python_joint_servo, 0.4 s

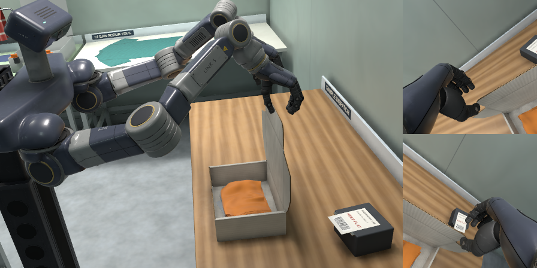R joints 17 111 -73 51 74 -86 35, 662 -109 398, 0 0 -100, 100 -1 0, 30, tips 14 24 124, 21 69 125, 4 70 126, -12 70 121, -28 72 109. L joints 11 103 -54 49 53 -94 30, 665 99 398, 0 0 -100, -100 1 0, 30, tips 15 -24 125, 21 -69 126, 4 -69 126, -13 -70 122, -27 -72 109. Torso joints 556. Base. Camera 449 -1080 860, 0 88 -47, 99 -5 -10
right.servo_j([0.288, 1.934, -1.270, 0.887, 1.285, -1.502, 0.607])
right.gripper.move(0.030)
right.move_thumb(0.014, 0.024, 0.124)
right.move_index(0.021, 0.069, 0.125)
right.move_middle(0.004, 0.070, 0.126)
right.move_ring(-0.012, 0.070, 0.121)
right.move_little(-0.028, 0.072, 0.109)
left.servo_j([0.184, 1.790, -0.947, 0.862, 0.933, -1.636, 0.526])
left.gripper.move(0.030)
left.move_thumb(0.015, -0.024, 0.125)
left.move_index(0.021, -0.069, 0.126)
left.move_middle(0.004, -0.069, 0.126)
left.move_ring(-0.013, -0.070, 0.122)
left.move_little(-0.027, -0.072, 0.109)
torso.move(0.556)
base.move(0.000, 0.000, 0.000)

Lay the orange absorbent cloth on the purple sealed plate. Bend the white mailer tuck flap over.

right.servo_j([0.321, 1.875, -1.283, 0.967, 1.258, -1.466, 0.653])
right.move_thumb(0.015, 0.024, 0.124)
right.move_middle(0.004, 0.069, 0.125)
right.move_ring(-0.012, 0.070, 0.122)
right.move_little(-0.027, 0.072, 0.109)
left.servo_j([0.213, 1.722, -0.973, 0.941, 0.923, -1.607, 0.568])
